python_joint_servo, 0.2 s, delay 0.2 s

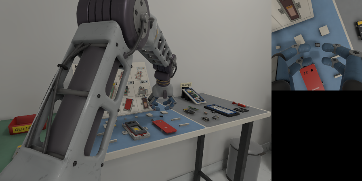R joints 2 29 81 10 46 56, 1027 9 57, 40 12 -91, 44 -90 7, 23, tips 18 -20 130, 18 19 131, -18 19 131, -18 -18 131. Torso joints 198. Base. Camera 279 -164 323, 90 37 -23, 38 -92 0
arm.servo_j([0.034, 0.508, 1.422, 0.182, 0.810, 0.971])
arm.gripper.move(0.023)
arm.move_thumb(0.018, -0.020, 0.130)
arm.move_index(0.018, 0.019, 0.131)
arm.move_middle(-0.018, 0.019, 0.131)
arm.move_ring(-0.018, -0.018, 0.131)
torso.move(0.198)
base.move(0.000, 0.000, 0.000)

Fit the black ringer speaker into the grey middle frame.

arm.servo_j([0.030, 0.548, 1.401, 0.237, 0.702, 1.118])
arm.gripper.move(0.021)
arm.move_thumb(0.018, -0.018, 0.130)
arm.move_index(0.018, 0.018, 0.131)
arm.move_middle(-0.018, 0.019, 0.130)
